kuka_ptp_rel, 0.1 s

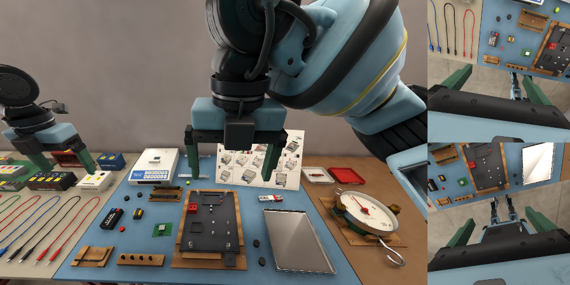R joints 115 12 -62 106 -66 114 -77, 298 -21 423, 0 0 -100, 0 -100 0, 110. L joints -8 125 23 109 122 -80 28, 385 392 338, 0 0 -100, 0 -100 0, 110. Torso joints 506. Base. Camera 118 3 601, 84 3 -55, 3 -100 0

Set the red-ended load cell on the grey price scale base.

R: PTP_REL {A1 -0.05, A2 0.12, A3 0.03, A4 0.07, A5 0.00, A6 0.01, A7 -0.05}
L: PTP_REL {A1 -0.08, A2 0.11, A3 0.07, A4 0.00, A5 0.05, A6 0.03, A7 0.06}
